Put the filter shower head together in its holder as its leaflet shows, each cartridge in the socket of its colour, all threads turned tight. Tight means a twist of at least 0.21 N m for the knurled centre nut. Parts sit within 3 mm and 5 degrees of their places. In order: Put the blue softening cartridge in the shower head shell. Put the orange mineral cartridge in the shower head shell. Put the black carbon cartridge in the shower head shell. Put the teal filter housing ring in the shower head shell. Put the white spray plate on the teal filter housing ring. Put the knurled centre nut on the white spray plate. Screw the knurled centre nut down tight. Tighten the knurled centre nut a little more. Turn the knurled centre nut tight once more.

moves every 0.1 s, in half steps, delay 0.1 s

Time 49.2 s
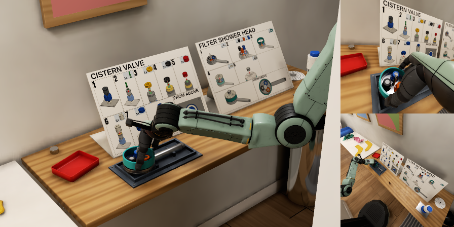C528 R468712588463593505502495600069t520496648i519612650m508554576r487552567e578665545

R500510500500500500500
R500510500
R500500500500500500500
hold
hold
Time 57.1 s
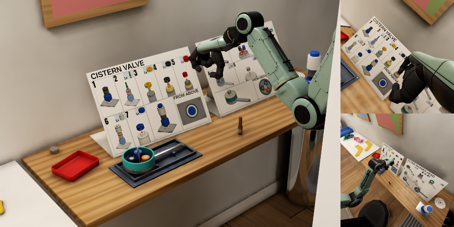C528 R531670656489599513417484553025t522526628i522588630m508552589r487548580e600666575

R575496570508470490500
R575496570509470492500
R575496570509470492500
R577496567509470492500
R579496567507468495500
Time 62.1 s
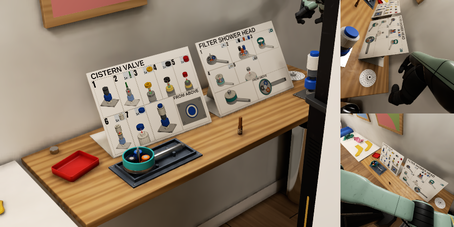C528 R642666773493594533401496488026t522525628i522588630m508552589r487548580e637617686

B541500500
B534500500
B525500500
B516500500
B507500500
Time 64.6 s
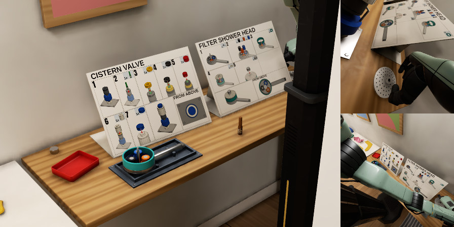C528 R631715767492594533401497484026t522525628i522588630m508552589r487548580e624643684

hold
hold
hold
R500508502t500503500i500497500
R500518502t501505500i501495500
R500526502
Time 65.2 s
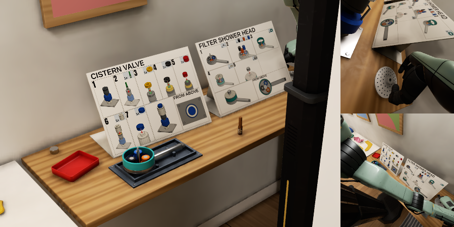C528 R631717767492594533401497484022t522527628i522585630m508552589r487548580e625642685

R498530502t500503500i500495500
R500528502i500495500
R500526502t500502500i501495500
R500518502t500502500i501495500
R500510500t500503500i501495500
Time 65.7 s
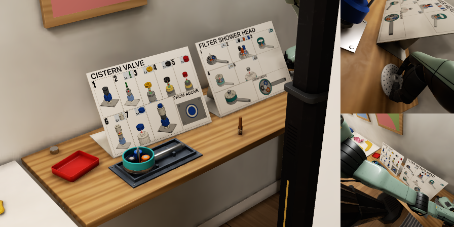C528 R631725767492594533401497484014t522532628i524577630m508552589r487548580e627636689

Rt500503500i500495500
Rt500503500i500495500
R500502498t500499500i499500500
Rt500502499i500498499m500500499r500500499
R500502500500500502500t500506497i501495497m500500496r500500496
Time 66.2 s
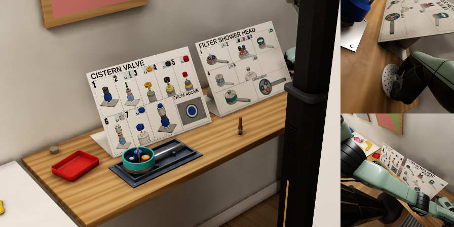C528 R631725767492594533401497484010t522534628i524574630m508552589r487548579e627636690

Rt501508497i502492497
Ri501493497m500500496r500500496
Rt500507498i501491497m500500496r500500497
R498498498m500500496r500500497
R498484500m500500496r500500497
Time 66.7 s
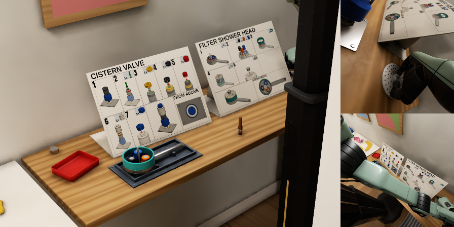C528 R631725767491594533401496484008t522536628i524574630m508552582r487548574e627635690

R498468502t501507497m500500496r500501497
R502452502
R504440497m500500497r500501497
R509428494502504502500
R517420491507510503500t500507497m500501498r500501498
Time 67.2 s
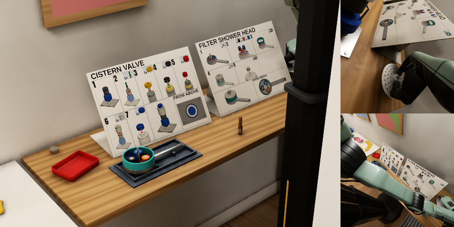C528 R632710767492594534401496486008t523536628i524574631m508552577r487550569e624644683

R522418486507512505500
R518416478508512509500m500501499r500502499
R513418473510512508500
R506420466512514510500
R495424458512514512500
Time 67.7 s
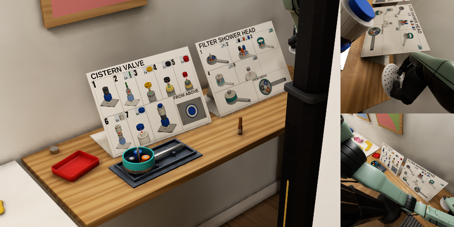C528 R635685760491589545400490499009t522536628i524574631m508554576r487552568e624653672

R481428453512512512500
R468432447514510512500
R455440441512510512500
R438452438510506510500
R428462436510502510500
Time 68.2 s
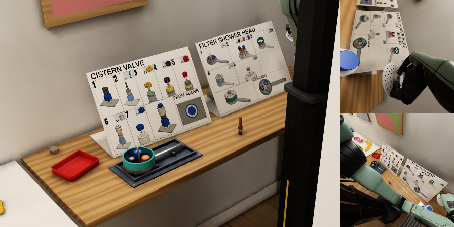C528 R623668744488582556402481506009t522536628i524574631m508554576r487552568e616664656

R421474435506500511500
R417484436504498509500
R416490438501494508500
R414494438501492508500
R414498438499490508500
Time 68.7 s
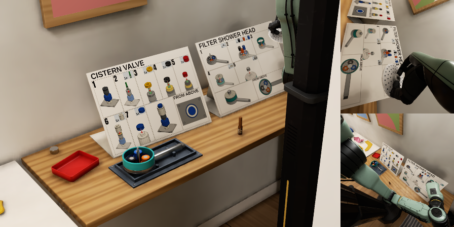C528 R601664729482579558403475503009t522536628i524574631m508554576r487552568e602672640

R415500436499488506500
R415500436499488506500
R415502436497486507500
R418502438497484507500
R417502436497482507500
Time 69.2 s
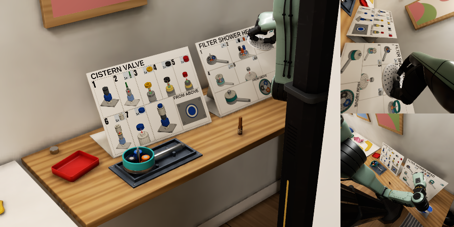C528 R577664711472579555405471492009t522536628i524574631m508554576r487552568e590675624

R417504436495480505500
R417506436495478505500
R419506435495474505500
R421506433492472503500
R421506433492470503500
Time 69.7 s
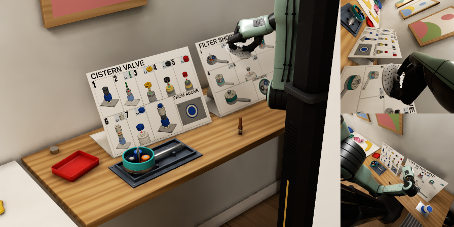C528 R554665692459580543409468474009t522536628i524574631m508554576r487552568e585674611

R421506435492468501500
R423508433492466499500
R425510432494464499500
R429510431494464499500
R435510432495466497500
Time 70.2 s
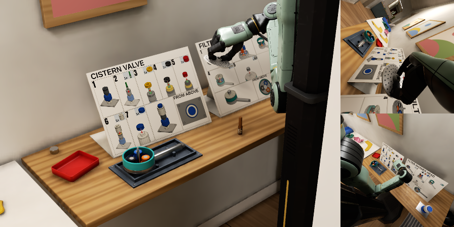C528 R530668670450584522422468446009t522536628i524574631m508554576r487552568e589674606

R439510434497468496500
R440510436497468496500
R442512437497470496500
R444512437499470496500
R446514437501472496500
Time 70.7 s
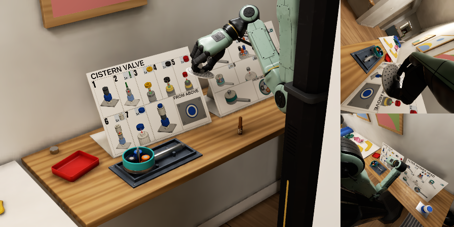C528 R514671651451587508439472426009t522536628i524574631m508554576r487552568e593674609

R444514435501472496500
R443514433501470496500
R443514433501472496500i502490495r500500499
R443514433503472495500
R445514431503472495500
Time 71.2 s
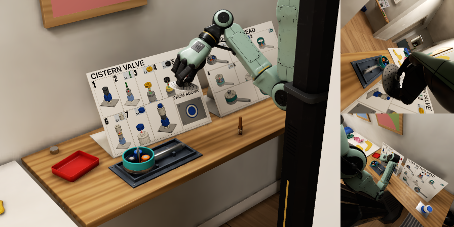C528 R501675634456590499457478413009t522536628i524573631m508554576r487552567e591675617

R442514427504472497500
R440516423506472497500
R439518420506472497500
R436518416506472497500
R436516414508472497500
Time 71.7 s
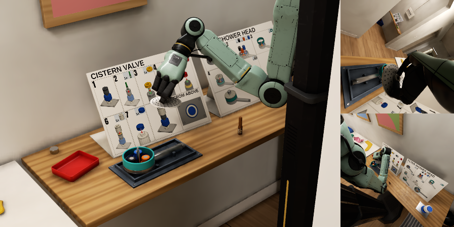C528 R484680612461592494480486403009t522536628i524573631m508554576r487552567e578674623

R438516416508472497500
R443514421506476497500
R450512428506480499500
R458510438506482499500
R465508449506484499500
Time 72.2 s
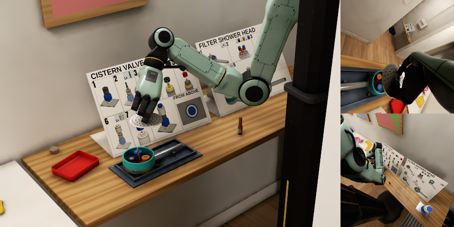C528 R470684592466594494501494400009t522536628i524573631m508554576r487552567e560671621

R473506460504488499500
R481504471502492502500
R489502486
hold
hold
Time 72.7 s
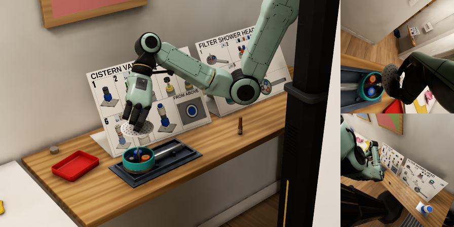C528 R465685585466594494508497400009t522536628i524573631m508554576r487552567e554669619

hold
R500502500
R500512500e500512500
R500528500e498528500
R502540500e500540500
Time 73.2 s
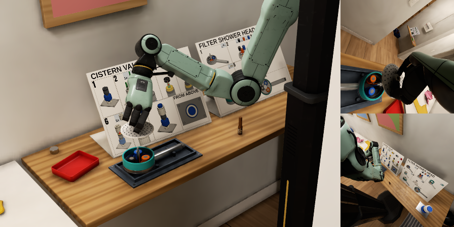C528 R465688585466594494508496400009t522536628i524573631m508554576r487552567e554672619

R500546500e502542500
R500548500e502540500
R500540500e500538500
R500526500e494536501
R500510500e494522501
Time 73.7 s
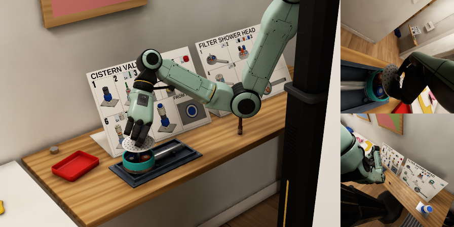C528 R465700585466594494508496400009t522536628i524573631m508554576r487552567e555683619

hold
hold
hold
hold
R500502502500500498500
R498504502
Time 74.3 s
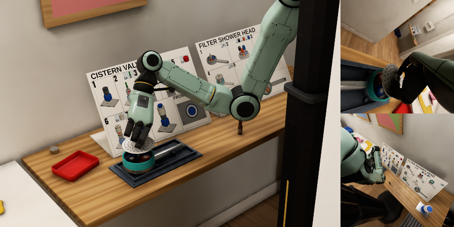C528 R465700585467594494508496400009t522536628i524573631m508554576r487552567e554684619

R496506503501500496500
R497508505501500496500
R497508505501500496500
R496508503
R496508503499500496500
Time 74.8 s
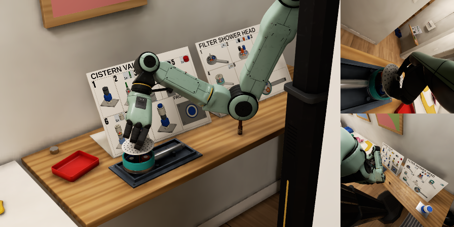C528 R465702586470595495508497400009t522536628i524573631m508554576r487552567e552683619

R498510502
R498510500
R500510500502500500500
R500510500
R500510500500500500500
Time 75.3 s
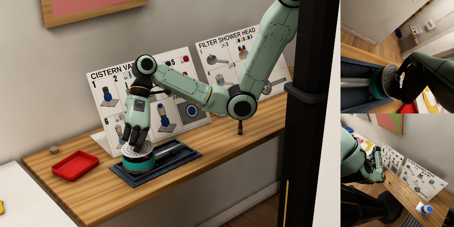C528 R464705587472596495508497400009t522536628i524573631m508554576r487552567e552683620

R500510500
R502510500
R502510500
R500510500
R500510500
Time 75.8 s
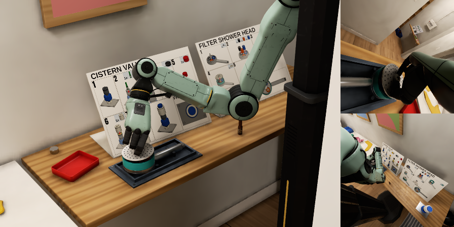C528 R464708587471596495508497400008t522536628i524573630m508554576r487552567e553684620

R500510500
R500510500
R500510500
R500510498
R500510498
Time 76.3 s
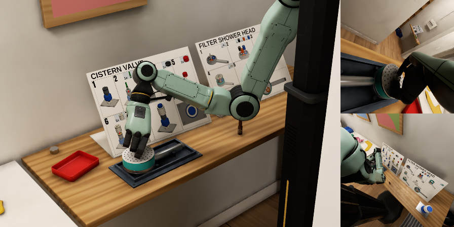C528 R464711587471596495508497400009t522536628i524573630m508554576r487552567e554684620

R500512500
R500500500
hold
hold
hold
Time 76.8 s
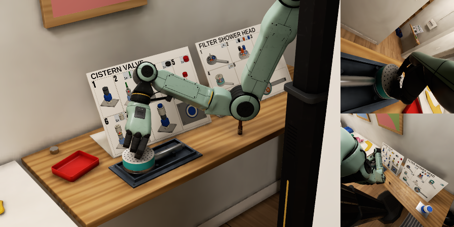C528 R464711587472596495508497400009t522536628i524574630m508554576r487552567e554684620

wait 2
Rt500503499i501495498
R500498500t499500500i500499500
R500496498t500499500i500501500
R498494498
R498490500t500499499i500501499
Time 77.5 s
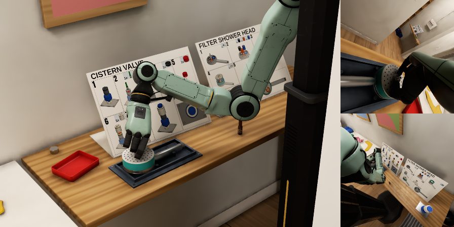C528 R464710586472596495507497400011t522535629i524575631m508554576r487552567e554684620

R500484500t500499500
R502474500t500495500i499505499m500500501r500500501
R500464500t500491501i499511500m500499506r500498506
R500460500t499490500i498512500m500500507r500496508
R500462500t500495500i499507501m500500507r500497508
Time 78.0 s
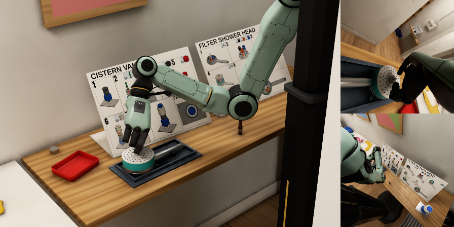C528 R464702587471596495507497400025t522526629i523586630m508553581r487549572e551683620

R500470500m500500507r500499506
R500480500m500499506r500500504
R500490500
Rm500500502r500500502
hold
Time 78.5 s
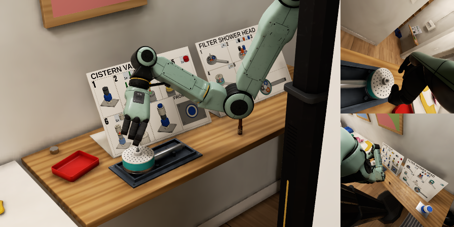C528 R464697586471596495507497400027t522524629i522588631m508552589r487548579e549682620

hold
R488492502500506500500t500499500i500501500
R474484503500512502500
R458488503502520502500
R442496506505528503500
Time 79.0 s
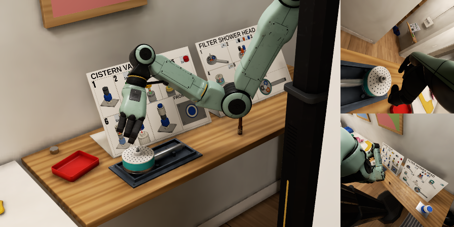C528 R457695587471596499495498400028t522523629i522589631m508553589r487548580e546681619

R432500508505532505500
R426502509503534506500
R425504511503536508500
R425504513505536507500
R425506513506536509500
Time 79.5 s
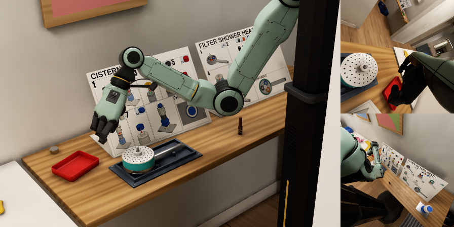C528 R436696591469594514463501407028t522523629i522589631m508553589r487548580e539677617

R424506516506536509500
R426510519508536509500
R427510523508536511500
R430512527508534513500
R430514531508534513500
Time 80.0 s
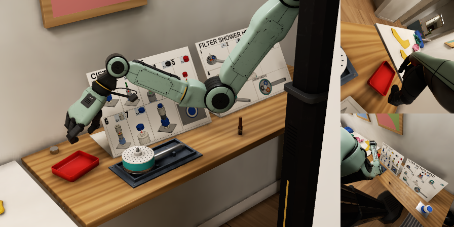C528 R417699598470591529436503423028t522523629i522589631m508553589r487548580e531673614

R431516537508534513500
R434520540508534513500
R437522544511534514500
R439524545511532514500
R443526545511528514500
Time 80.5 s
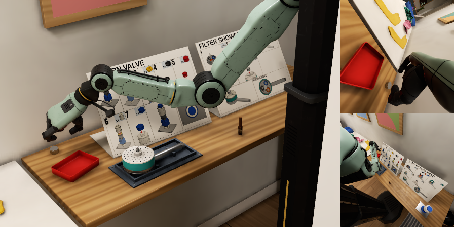C528 R399704610473585546415501448028t522523629i522589631m508553589r487548580e523666612

R449528544511524514500
R458532538508520511500
R469534532508514509500
R485532517505508505500
R497530505
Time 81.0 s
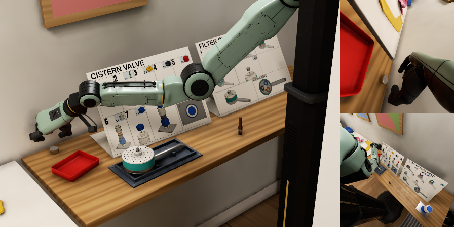C528 R389713620476579556407498463028t522523629i522589631m508553589r487548580e515659611

R502518500
hold
hold
hold
hold
R501508504t500504500i501496500
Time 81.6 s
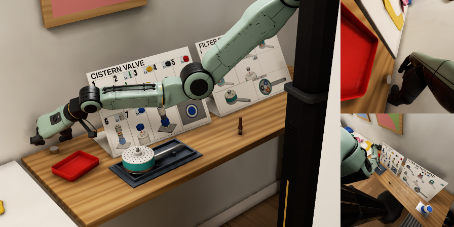C528 R389715619475579556407497463028t522523629i522589631m508553589r487548580e515659611

R499518506t500505500i501495500
R499526506t500505500i501495500
R501530504t500504500i500495500
R500530502i500495500
R500524502t500502500i500495500
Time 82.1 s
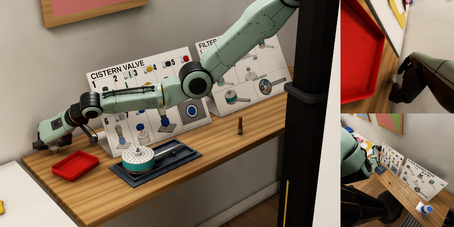C528 R389722621475579557407497463018t522530629i523581631m508553589r487548580e514658612

R500518502t500502500i501495500
R500510502t500503500i501495500
R502506500t500500499i500499500
R502502500t500502498i500497498m500500499r500500499
Rt501505498i501494497m500500496r500500496
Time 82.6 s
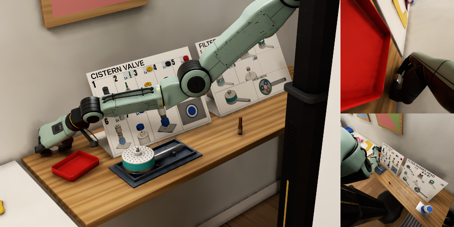C528 R389725621475579556407497463014t522531628i523577631m508553589r487548580e513657612

Rt501508498i502492496
R500500500i501493497m500500496r500500496
Rt500508498i501491497m500500496r500500497
Rm500500496r500500497
Rm500500496r500500497
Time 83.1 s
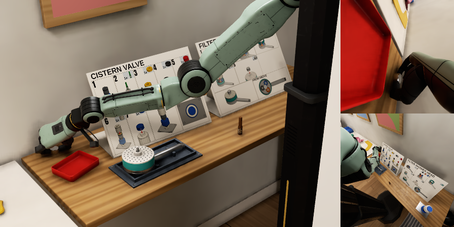C528 R389725621475579556407497463011t522534628i524576630m508553582r487548574e513657612

Rm500500496r500501497
R500494500e502496502
R500484500m500500497r500501497e502484502
R500472500e500472502
R500460500t501507497m500501498r500501498e502466502
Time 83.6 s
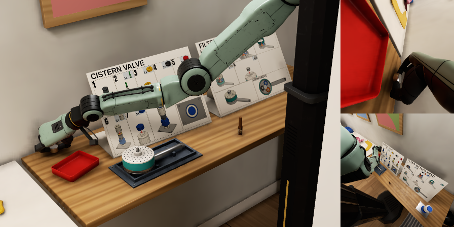C528 R389721621475579556407497463011t522534629i524576631m508553577r487549569e513654612

R500452500e504466501
R500456502m500501499r500502499e504466501
R502462502e502466502
R500464500e502464500
R500464500e500464500
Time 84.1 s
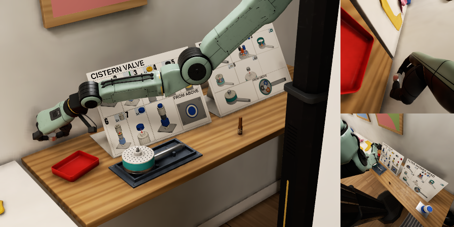C528 R389710621475579556407497463011t523535629i523576631m508554576r487552568e514644612

R500464500e500462500
R500462500e500462500
R500462500e500464500
R500464500e502464500
R500466500e500464500
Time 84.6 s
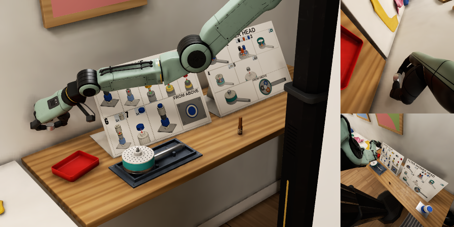C528 R389698621475579556407497463011t523535629i523576631m508554576r487552568e514634612

R500466500e500464500
R502466500e502464500
R502462500e502464502
R500460500e500462500
R500464500e500462500
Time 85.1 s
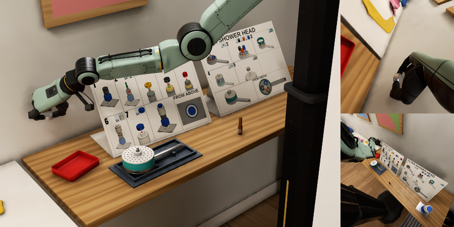C528 R389689621475579556407497463011t523535629i523576631m508554576r487552568e514624612

R500466500e500462500
R500464500e500462500
R500464500e500462500
R500470500e498462500
R500482502e498466500
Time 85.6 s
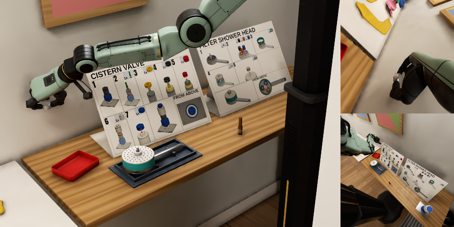C528 R389680621475579556407497463011t523535629i523576631m508554576r487552568e514613612

R500492502e500482500
R500498500
hold
hold
hold
R519504491500498500500
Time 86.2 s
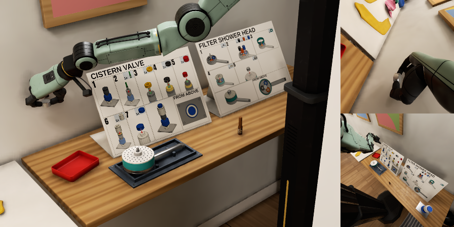C528 R389679621475579556407497463011t523535629i523576631m508554576r487552568e513611612

R537510479500496500500
R556516472500494500500
R569516463500492502500
R582518459500492500500
R588518460500490500500
